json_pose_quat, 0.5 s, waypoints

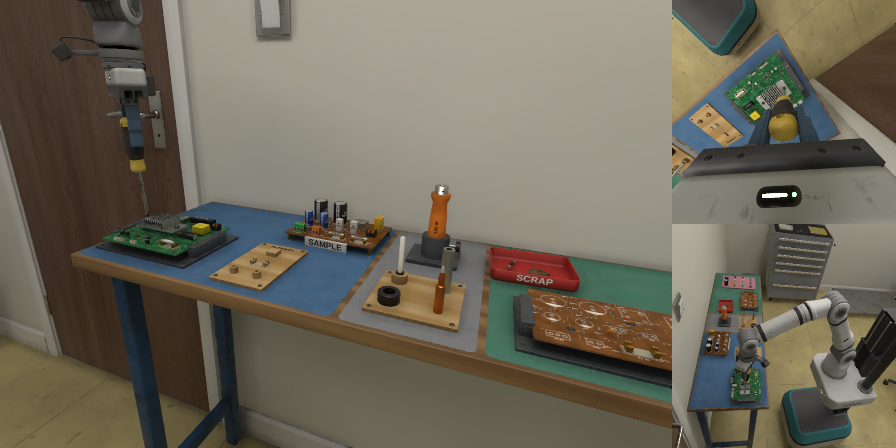R 604 106 198, -1 0 -100, 60 80 0, 33. Base. Camera 11 -457 294, 91 26 -33, 28 -96 2
{"arm": {"position": [0.604, 0.106, 0.198], "rotation": [0.003, -0.317, -0.948, 0.002], "gripper": 0.033}, "base": [0.000, 0.000, 0.000]}

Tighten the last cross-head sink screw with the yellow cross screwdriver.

{"arm": {"position": [0.605, 0.106, 0.196], "rotation": [0.003, -0.762, -0.647, -0.004], "gripper": 0.024}}
